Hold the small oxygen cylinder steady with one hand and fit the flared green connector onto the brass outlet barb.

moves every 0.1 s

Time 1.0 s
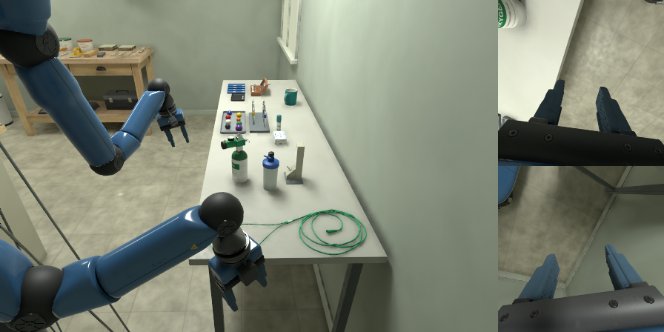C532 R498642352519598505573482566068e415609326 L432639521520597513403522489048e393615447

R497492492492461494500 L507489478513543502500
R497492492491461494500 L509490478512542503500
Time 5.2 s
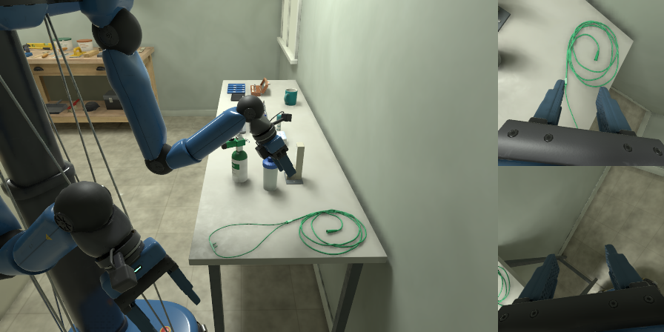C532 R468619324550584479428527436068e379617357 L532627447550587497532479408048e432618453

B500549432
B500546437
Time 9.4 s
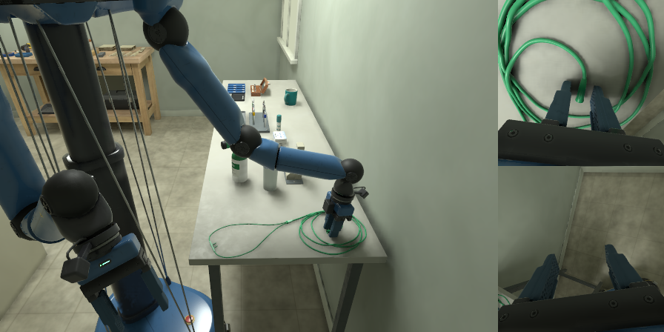C532 R456620324542584466413527459068e379617383 L567678436488599497521500402031e497603453

hold
hold
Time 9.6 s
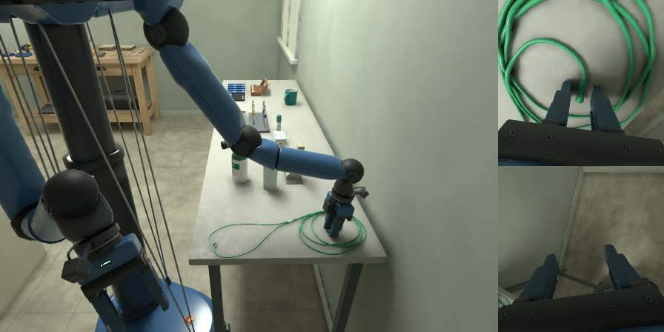C532 R456619324542584466413527459068e379617383 L567678436488599497521500402031e497603453

hold
hold
L500499500500500500470
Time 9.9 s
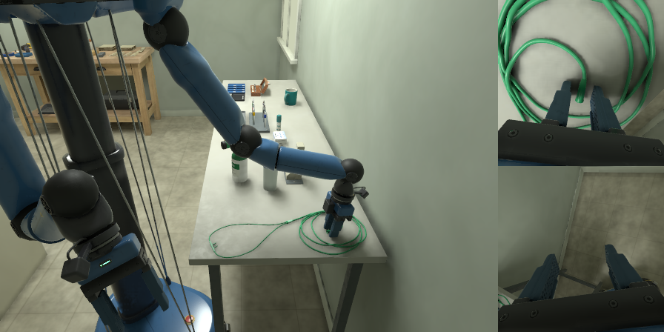C532 R456619324542584466413527459068e379617383 L567678436488599497521500402031e497603453

hold
hold
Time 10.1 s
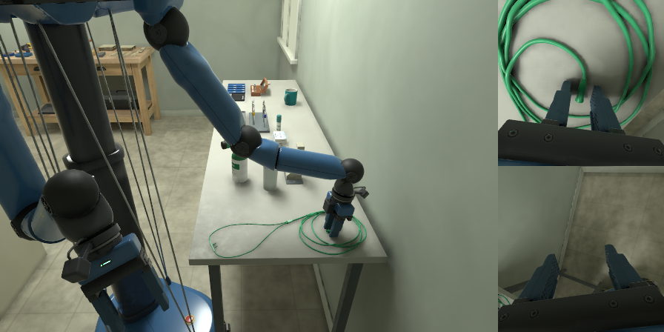C532 R456619324542584466413527459068e379617383 L567678436488599497521500402027e497603453

L500500500
hold
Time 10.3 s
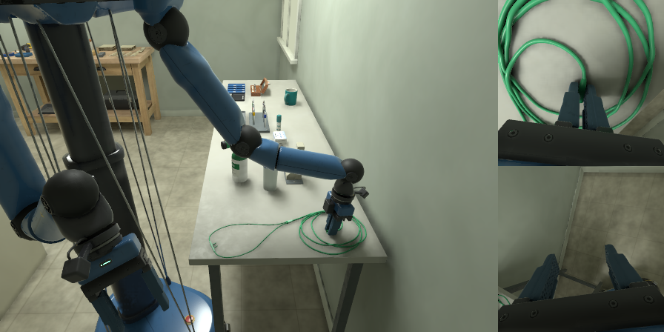C532 R456619324542584466413527459068e379617383 L567678436488599497521500402011e497603453

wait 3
L500500500500500500514
L500500500500500500507
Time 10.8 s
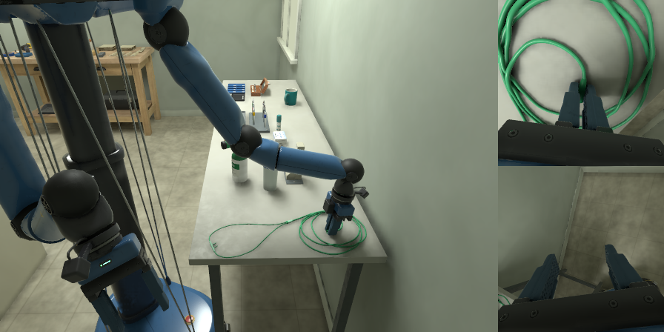C532 R456619324542584466413527459068e379617383 L567678436488599497521500402011e497603453

hold
hold
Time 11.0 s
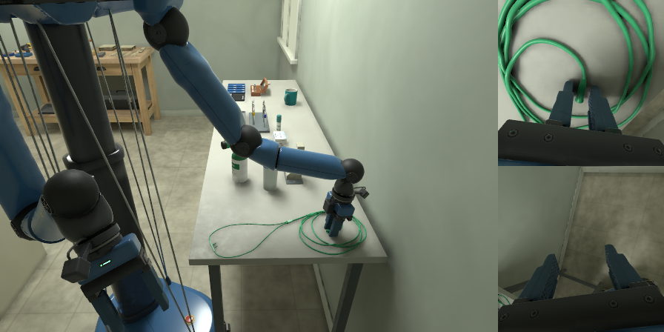C532 R456619324542584466413527459068e379617383 L567678436488599497521500402025e497603453

L501499500
L502499500
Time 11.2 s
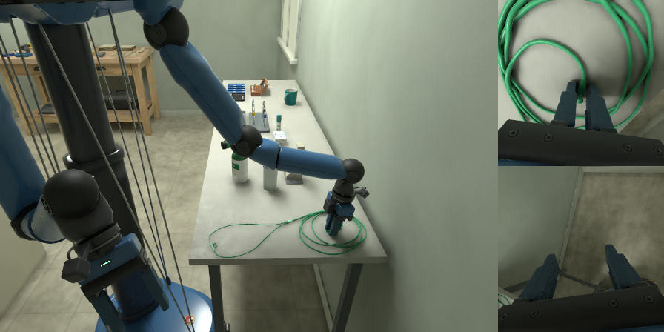C532 R456619324542584466413527459068e379617383 L567678436488599497521500402018e497603453

L502500501500500500482
hold
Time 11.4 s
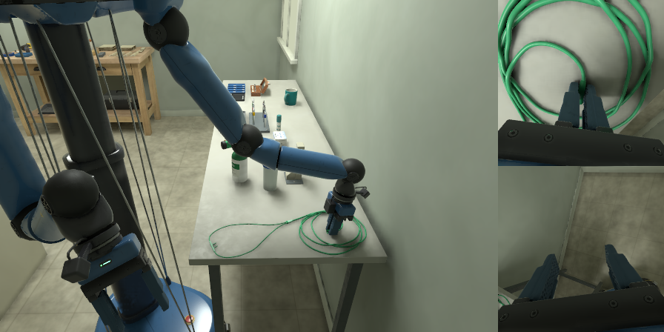C532 R456619324542584466413527459068e379617383 L567678436488599497521500402011e498602453

hold
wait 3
L499492499499499499500
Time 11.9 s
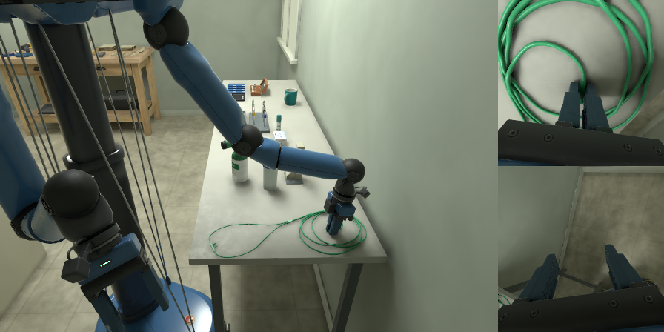C532 R456619324542584466413527459068e379617383 L568678436488599497521500402011e498602453

L497484498498497498500
L495478497497496497500
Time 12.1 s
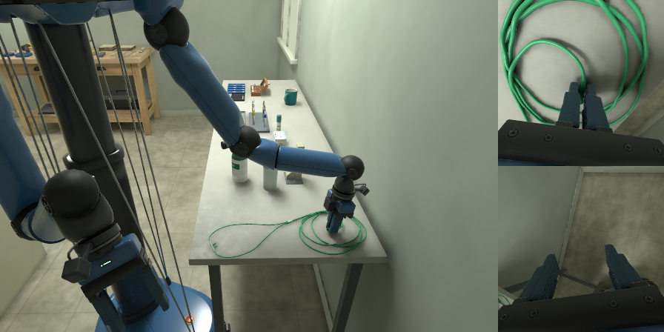C532 R456620324542584466413527459068e379617383 L567675436490599495523498403011e495604454

L493474495496496497500
L490471493496495497500
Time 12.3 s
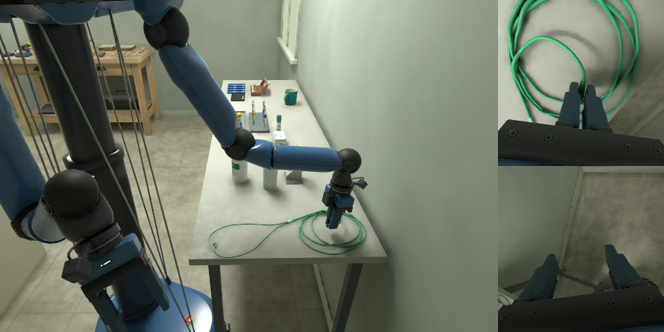C532 R456619324542584466413527459068e379617383 L566669435493599492526494404011e491607454

L488471492496495496500
L486472490495495496500
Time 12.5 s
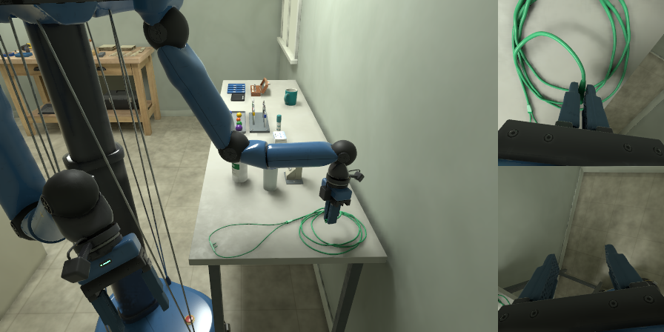C532 R456619324542584466413527459068e379617383 L563662433496599489530491405011e487609455

L484473488495495497500
L481475486495495497500
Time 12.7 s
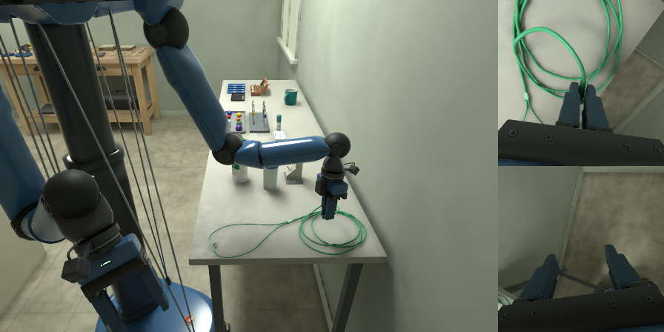C532 R456619324542584466413527459068e379617383 L560656431500599485533486407011e482611456

L479477484495494497500
L477478482495494497500
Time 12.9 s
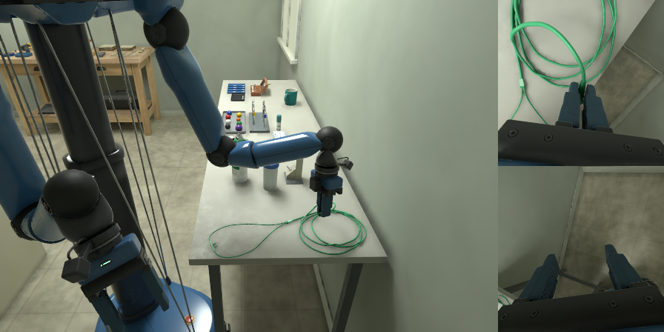C532 R456619324542584466413527459068e379617383 L555651427503598482537482409011e478613456

L476479481494495497500
L473481479494495497500
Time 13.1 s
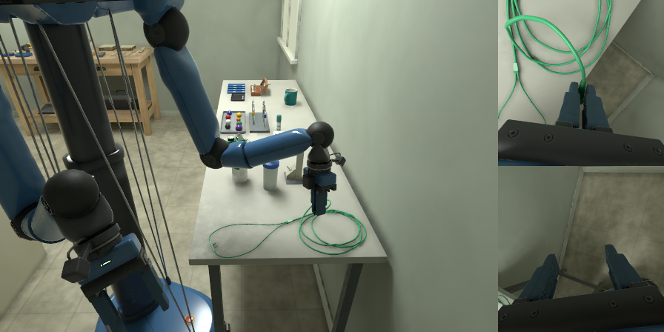C532 R456619324542584466413527459068e379617383 L550646423507597478540477411011e472615456

L471483477495495497500
L469484475494495497500
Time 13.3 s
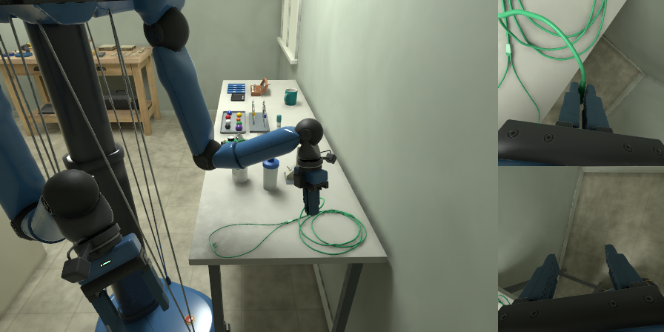C532 R456619324542584466413527459068e379617383 L543643418510596475543473414011e467616456

L468486474494495497500
L465488473494495497500
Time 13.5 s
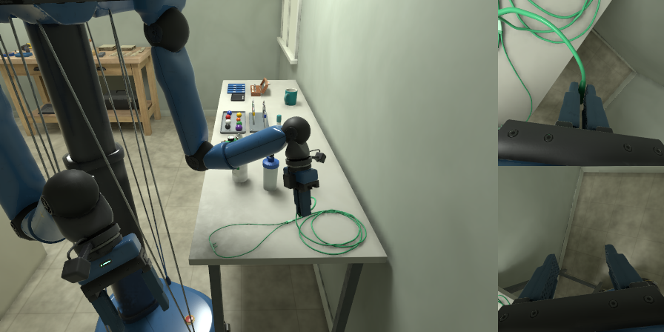C532 R456619324542584466413527459068e379617383 L536639412514595471546468417011e461618457

L463489471494495497500
L461490469494495497500
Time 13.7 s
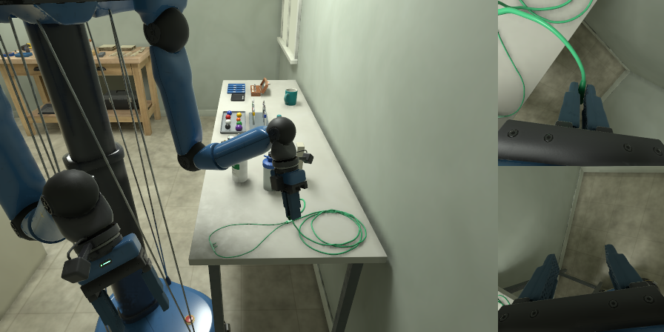C532 R456619324542584466413527459068e379617383 L528637406518593467548463421011e454618459

L459492468494495497500
L456494466493495498500
